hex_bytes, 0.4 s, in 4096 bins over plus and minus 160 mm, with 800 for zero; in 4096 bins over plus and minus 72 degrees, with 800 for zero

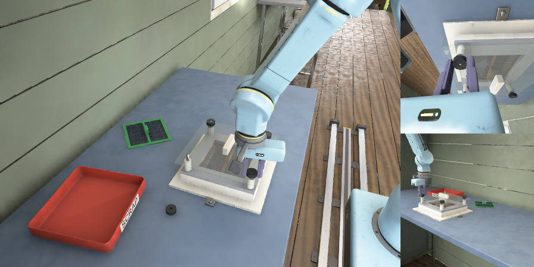R 111 488 530, 1 100 0, -98 1 21, 25. Base. Camera 585, 0 58 81, 100 0 0

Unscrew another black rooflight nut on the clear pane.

87D7C47FF7F87F8260FFF800800800
